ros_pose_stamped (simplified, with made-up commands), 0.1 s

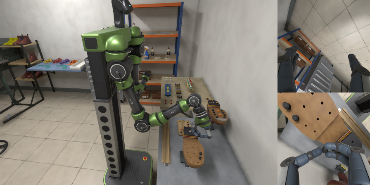R 536 -266 1041, 0 1 -100, -73 68 1, 5, tips 0 -12 129, 12 10 130, -12 10 130. L 83 564 885, -2 48 -88, -70 -63 -33, 126, tips 0 75 145, 12 -74 147, -12 -74 147. Base. Camera 306 -954 1703, -16 86 -48, 99 16 -3
right_pose: {position: {x: 0.5358, y: -0.2658, z: 1.0412}, orientation: {x: -0.398, y: 0.917, z: 0.004, w: 0.001}}
right_gripper: {position: 0.0051}
right_thumb: {thumb_x: 0.0000, thumb_y: -0.0119, thumb_z: 0.1288}
right_index: {index_x: 0.0115, index_y: 0.0104, index_z: 0.1302}
right_middle: {middle_x: -0.0115, middle_y: 0.0104, middle_z: 0.1300}
left_pose: {position: {x: 0.0827, y: 0.5639, z: 0.8846}, orientation: {x: -0.898, y: 0.363, z: 0.100, w: 0.226}}
left_gripper: {position: 0.1261}
left_thumb: {thumb_x: 0.0000, thumb_y: 0.0752, thumb_z: 0.1454}
left_index: {index_x: 0.0115, index_y: -0.0741, index_z: 0.1465}
left_middle: {middle_x: -0.0115, middle_y: -0.0741, middle_z: 0.1465}
base: {forward: 0.0000, left: 0.0000, turn_left: 0.000}

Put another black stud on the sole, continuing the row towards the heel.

right_pose: {position: {x: 0.5281, y: -0.3171, z: 1.0377}, orientation: {x: -0.398, y: 0.918, z: 0.001, w: 0.000}}
right_gripper: {position: 0.0028}
right_thumb: {thumb_x: 0.0000, thumb_y: -0.0104, thumb_z: 0.1281}
right_index: {index_x: 0.0115, index_y: 0.0096, index_z: 0.1301}
right_middle: {middle_x: -0.0115, middle_y: 0.0095, middle_z: 0.1299}
left_pose: {position: {x: 0.0828, y: 0.5639, z: 0.8846}, orientation: {x: -0.898, y: 0.363, z: 0.100, w: 0.226}}
base: {forward: -0.0001, left: 0.0001, turn_left: 0.000}
